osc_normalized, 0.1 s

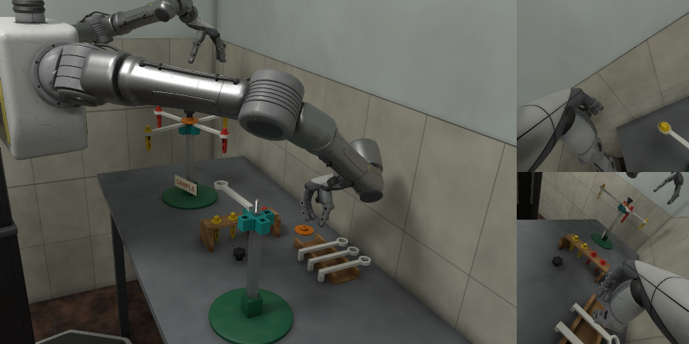R 590 -427 130, -2 1 -100, 2 100 1, 22, tips 15 31 134, 26 70 135, 7 70 135, -11 43 71. L 659 230 432, 0 0 -100, -100 0 0, 104, tips 9 10 133, 25 -112 135, 7 -113 135, -11 -113 131. Base. Camera -200 -1175 705, 57 72 -39, 80 -60 5

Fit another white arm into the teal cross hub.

[0.052, -0.001, -0.118, 0.000, 0.009, -0.085, 0.57, 0.000, 0.000, 0.000, 0.000, 0.000, 0.000, 0.000, 0.000, 0.000, 0.000, 0.000, 0.000, 0.000, 0.000, 0.000, 0.000, 0.000, 0.000, -1.00, 0.000, 0.000, 0.000, 0.000, 0.000, 0.000, 0.000, 0.000, 0.000, 0.000, 0.000, 0.000, 0.000, 0.000, 0.000]
